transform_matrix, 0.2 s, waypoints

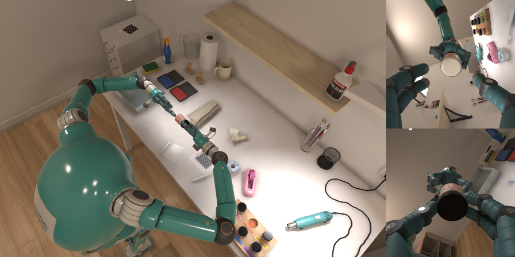R 470 -27 260, 0 100 -1, 51 -1 -86, 32, tips 0 -24 144, 12 25 146, -12 26 146. L 467 82 259, 0 -100 0, 34 0 -94, 60, tips 0 39 145, 12 -38 146, -12 -38 146. Base. Camera 7 -601 1305, 38 42 -82, 77 -64 3
right matrix: 0.860 0.510 0.004 0.470 0.004 -0.015 1.000 -0.027 0.510 -0.860 -0.015 0.260; gripper: 0.032; thumb: 0.000 -0.024 0.144; index: 0.012 0.025 0.146; middle: -0.012 0.026 0.146
left matrix: -0.942 0.337 -0.003 0.467 0.002 -0.003 -1.000 0.082 -0.337 -0.942 0.002 0.259; gripper: 0.060; thumb: 0.000 0.039 0.145; index: 0.012 -0.038 0.146; middle: -0.012 -0.038 0.146
base: 0.000 0.000 0.000

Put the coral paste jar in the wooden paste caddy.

right matrix: 0.863 0.505 0.007 0.470 -0.002 -0.010 1.000 -0.027 0.505 -0.863 -0.008 0.260; gripper: 0.017; thumb: 0.000 0.006 0.130; index: 0.012 0.000 0.136; middle: -0.012 -0.001 0.136
left matrix: -0.942 0.336 -0.002 0.466 0.001 -0.002 -1.000 0.069 -0.336 -0.942 0.002 0.259; thumb: 0.000 0.040 0.145
